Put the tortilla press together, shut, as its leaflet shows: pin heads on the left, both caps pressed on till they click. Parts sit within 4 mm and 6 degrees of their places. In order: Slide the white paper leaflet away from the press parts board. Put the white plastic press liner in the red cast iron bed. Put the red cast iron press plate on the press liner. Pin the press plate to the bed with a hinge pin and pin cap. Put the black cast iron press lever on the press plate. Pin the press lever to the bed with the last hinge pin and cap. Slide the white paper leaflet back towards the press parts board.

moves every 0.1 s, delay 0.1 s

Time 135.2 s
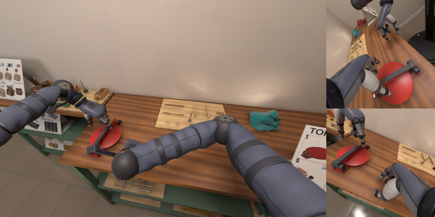C539 R456621317466594506518500598022t515521624i515572626m506543574r490540566l479539560e545574313 L419612353500600502401499515066t515508624i517397625m506456583r490460566l478461559e374566284 E500540

Lm500500495
hold
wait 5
R514498508500500495500 L513500505496493497500t500492501i500515502
R529496518499499490500 L527499511493485494500t500489501i500518502
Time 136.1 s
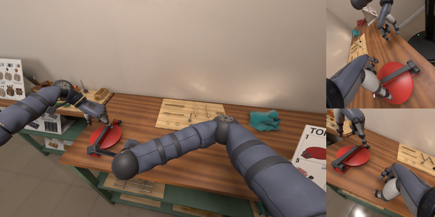C539 R457621317467594506518500598022t515521624i515572626m506543574r490540566l479539560e546573313 L419612353500600501401500513071t515512623i515395624m506456575r490460566l478461559e375566285 E500540

R541495525499498486500e528481505 L538499515491479492500t500486501i500516501
R546494528499497484500e529477504 L543499517489476490500t500487500i500512500
R548493529499497483500e530477502 L545499517488475489500t500488500i500512500
R548494529499498483500e528478500 L545499517489474489500t500487500i500512500
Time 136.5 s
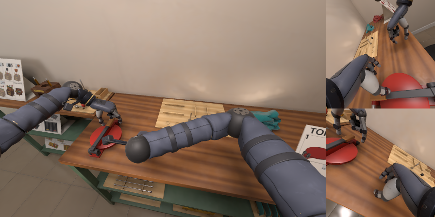C539 R476619328488599504514498599022t515521624i515572626m506543574r490540566l479539560e559564315 L437611359515598488403513480045t515496624i515416625m506456575r490460566l478461559e380570290 E500540

R549494529499498482500e526477499 L545499517489474489500t500487500i500512500
R550494529498498482500e525479497 L546499516488474489500t500489500i500512500e509507507
R550494530498498483500e524482496 L546500516488473489500t500491500i500505500e508504506
R549495530499497483500e521483495 L546499517489473489500t500491500i500505500e509502507
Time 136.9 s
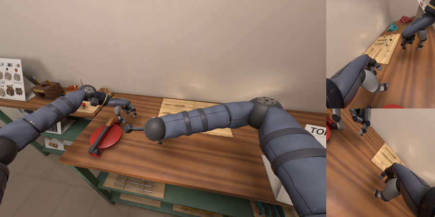C539 R497617339512599502511497599022t515521624i515572626m506543574r490540566l479539560e568556314 L455610365534592481418519446025t515483624i515429625m506457574r490460566l478461559e384572293 E500540

R549495529499497482500e518484495 L546500516489474489500t500498500i500505499e511501509
R549495529499498482500e516486495 L545500515489474489500t501488497i502518495m500500498r500500498l500500499e512497511
R546495528499498483500e514488495 L544500514489474490500t500499500i500501500m500499500r500500501l500500501e513491513
R544495527500498484500e512490495 L542499514490476490500t501488498i501508498m500500498r500500499l501500499e516482517
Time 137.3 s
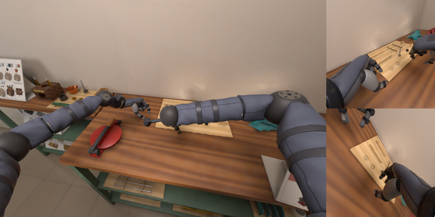C539 R522614354541591500505498600022t515521624i515572626m506543574r490540566l479539560e579549311 L479610373558580484454516413008t515472623i516442623m506457573r490460565l478461559e390571299 E500540

R540496524500498486500e509491496 L537499512492479491500t500502501i499491502m500500501r500500501l501500501
R537497521499498487500 L531499510493482493500i499494501e518484515
R534497520499498488500 L529499508493483493500t499505501e519503511
R537496522500498487500 L528500508493484493500e519515508
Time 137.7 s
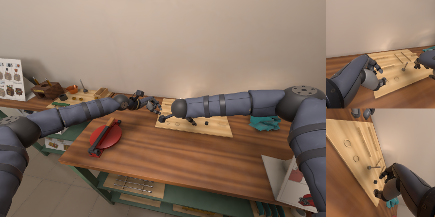C539 R541612364559581500502499600022t515521624i515572626m506543574r490540566l479539560e582545309 L495609379571570494484507402011t516471624i515435625m506456574r490460566l479461560e398566305 E500540

R541497524500498485500 L526500509493485494500
R538497523499498487500 L517499507495489496500
R531497519499498489500
R519498510500499493500 L500500500
